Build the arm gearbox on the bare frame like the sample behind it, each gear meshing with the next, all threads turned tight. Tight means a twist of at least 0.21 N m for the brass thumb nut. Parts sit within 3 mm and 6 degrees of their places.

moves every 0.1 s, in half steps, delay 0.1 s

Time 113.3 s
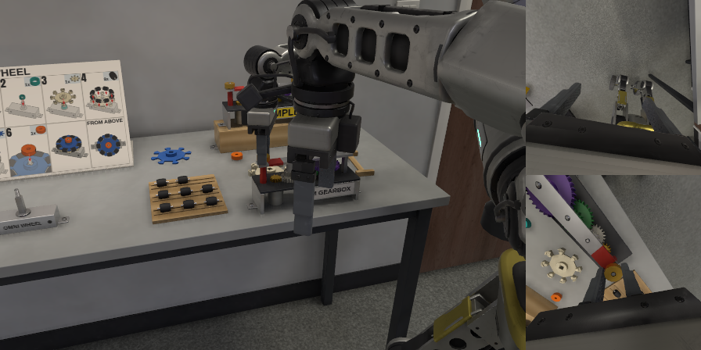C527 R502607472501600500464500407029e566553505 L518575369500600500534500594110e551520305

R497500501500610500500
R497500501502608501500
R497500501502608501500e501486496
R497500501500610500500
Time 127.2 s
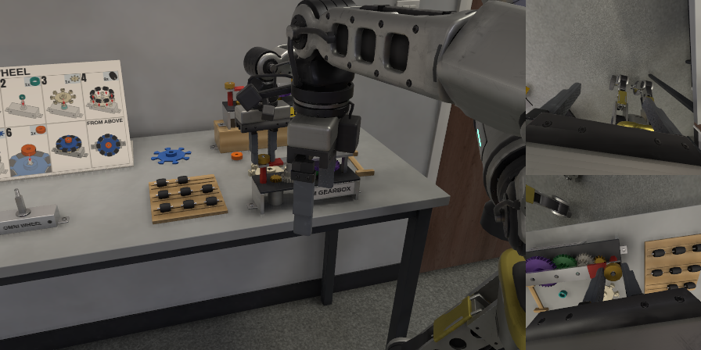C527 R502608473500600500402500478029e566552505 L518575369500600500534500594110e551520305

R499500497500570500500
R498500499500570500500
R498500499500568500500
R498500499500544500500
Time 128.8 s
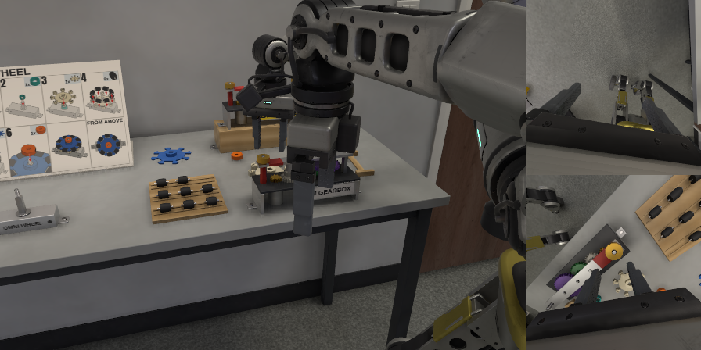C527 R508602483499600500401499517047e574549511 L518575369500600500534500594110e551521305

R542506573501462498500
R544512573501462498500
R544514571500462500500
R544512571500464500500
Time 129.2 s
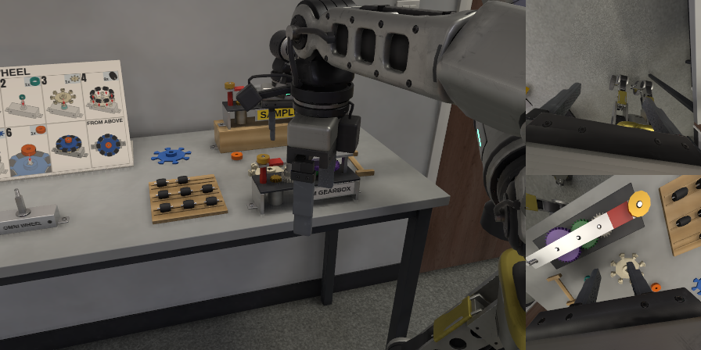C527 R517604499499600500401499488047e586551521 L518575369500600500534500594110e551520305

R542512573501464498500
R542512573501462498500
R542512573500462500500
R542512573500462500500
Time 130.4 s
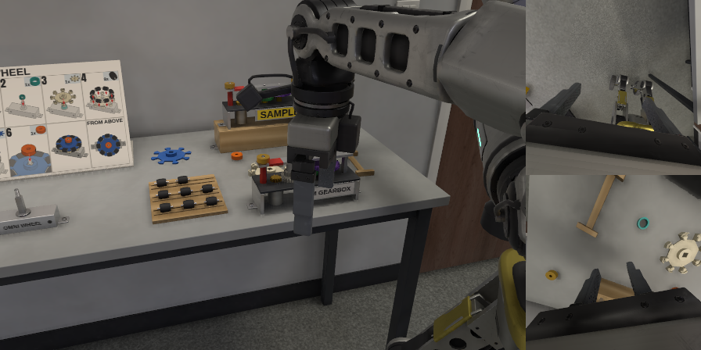C527 R545612546500600500444500417047e616560531 L518575369500600500534500594110e551520305

R544514571500462500500
R543516571502462501500
R542518573502462501500
R544522573500462500500
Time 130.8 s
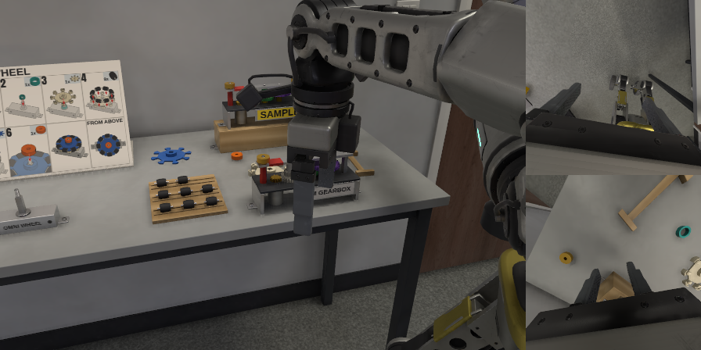C527 R555616562500600500470500405047e620563532 L518575369500600500534500594110e551520305

R542528573500462500500
R542538573502462501500
R541546568503464499500
R535544557501468498500
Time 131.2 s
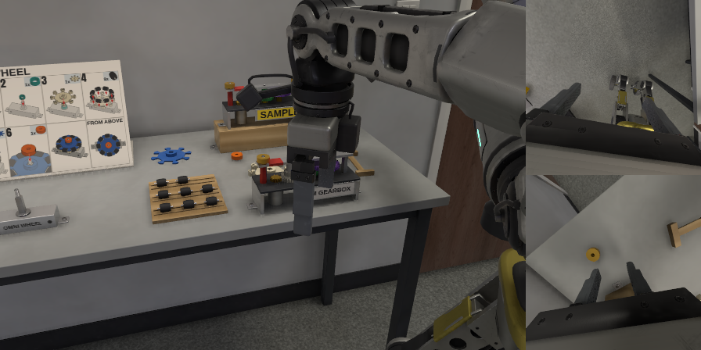C527 R565624578500600500498500400047e620565532 L518575369500600500534500594110e551520305

R525536543500476500500
R513522524502486501500
hold
R500500500
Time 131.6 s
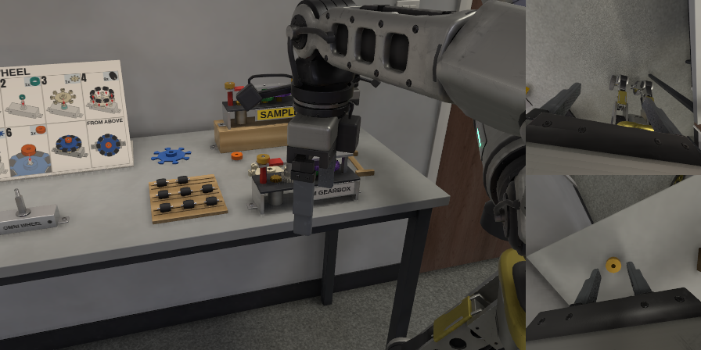C527 R568629584500600500510500400047e617567532 L518575369500600500534500594110e551520305

hold
R500502500
R500510500500492500500
R501522498500486500500
R501530498500490500500
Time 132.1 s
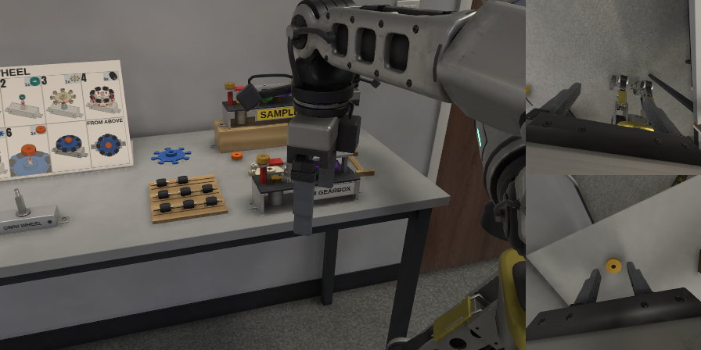C527 R568631584500600500513500401047e617568532 L518575369500600500534500594110e551520305

R500530500
R500518500
R500506500
hold
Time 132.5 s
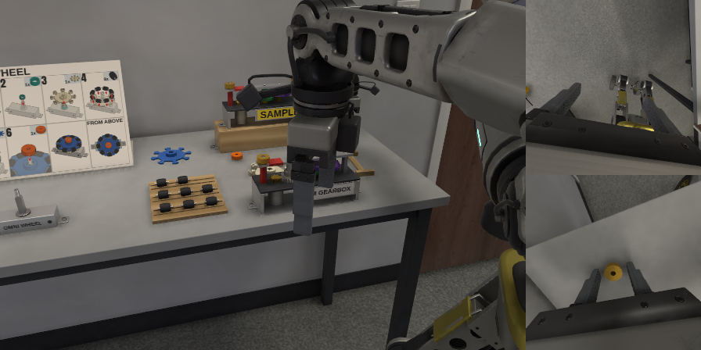C527 R568635583500600500516500401047e617569532 L518575369500600500534500594110e551520305

R500500500500500500460
R500500500500498500460
R500500500500500500461
hold
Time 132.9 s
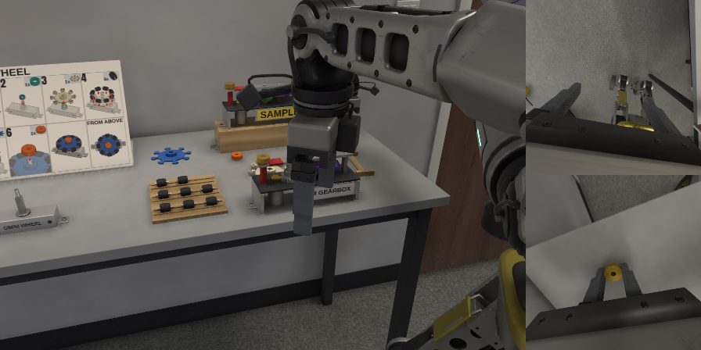C527 R568636584500600500517500401028e617569532 L518575369500600500534500594110e551520305

hold
hold
R497476484500490500500
R492452463500480500500
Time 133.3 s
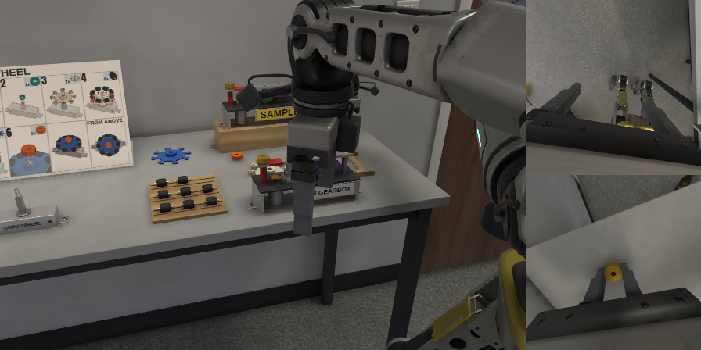C527 R568634582500600500519500402028e618568532 L518575369500600500534500594110e551520305

R490442439500468500500e543478499
R487444419498460499500e547484498
R483454407498454499500e542492496
R482462402498450499500e531494496
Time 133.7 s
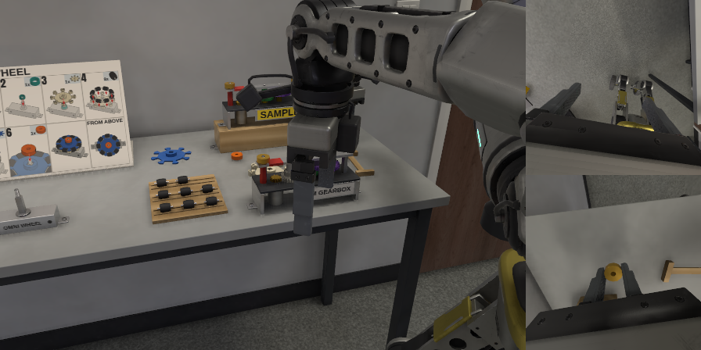C527 R565622566500600501546501411028e628565531 L518575369500600500534500594110e551520305

R483468400498448499500
R482468398498448499500
R482468398498448499500
R482466398498448499500
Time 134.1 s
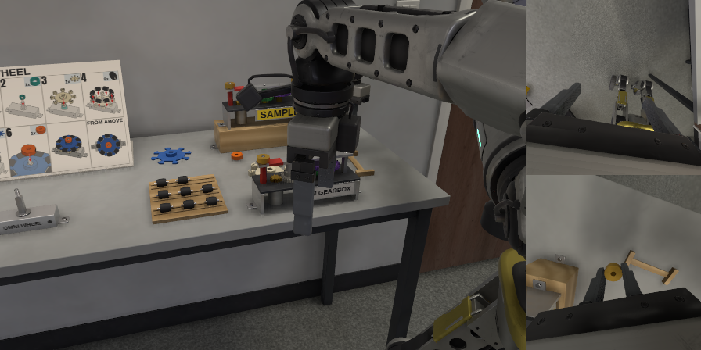C527 R561615544500600501577501436028e632564531 L518575369500600500534500594110e551520305

R482466398498448499500
R479466399498446499500
R479468399498446499500
R482468398498448499500
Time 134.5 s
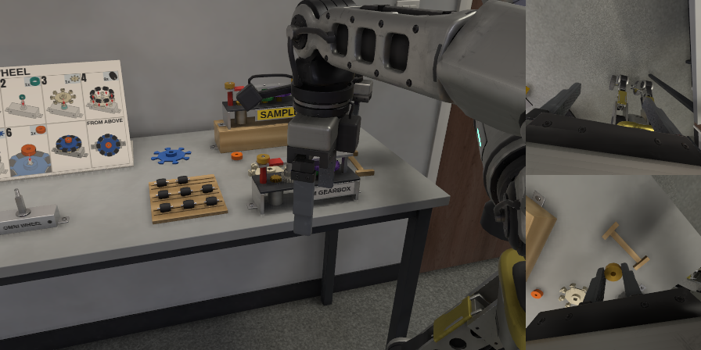C527 R557608522500600501596500471028e627562531 L518575369500600500534500594110e551520305

R482468398498448499500e458476500
R481468400500448500500e450470497
R481472400500448500500e443472494
R481478400498450499500e438470490
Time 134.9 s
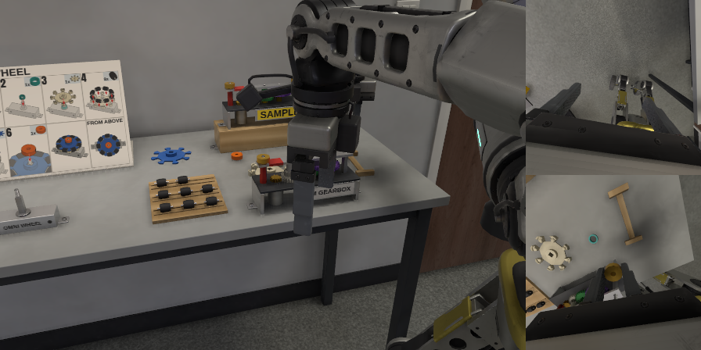C527 R553601500500600501599500510028e617557531 L518575369500600500534500594110e551521305

R484490415498458499500
R489498436498468499500
R493500466498482499500
R498500489
